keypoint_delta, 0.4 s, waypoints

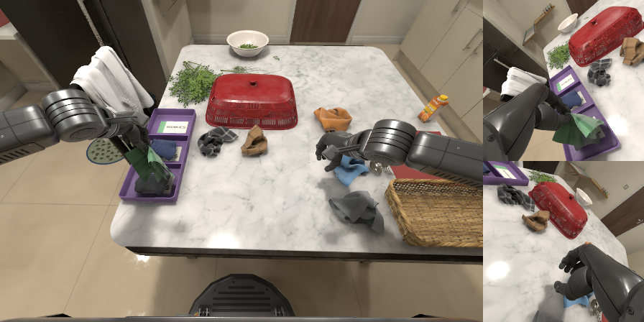R 241 496 368, 0 100 0, -21 0 98, 26, tips 15 27 124, 21 68 125, 4 68 125, -13 68 122, -28 70 110. L -268 441 388, 3 100 1, 0 1 -100, 0, tips 16 -38 126, 22 -51 126, 8 -49 127, -12 -47 122, -27 -49 109. Base. Head 0 52. Camera 641, 0 80 60, 100 0 0

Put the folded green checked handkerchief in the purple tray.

R498501503501500500501500500t500500500i500500500m500500500r500500500l500500500 L498502504501500498501500498t503464482i498519491m497511494l500500500 B596517500 E499499
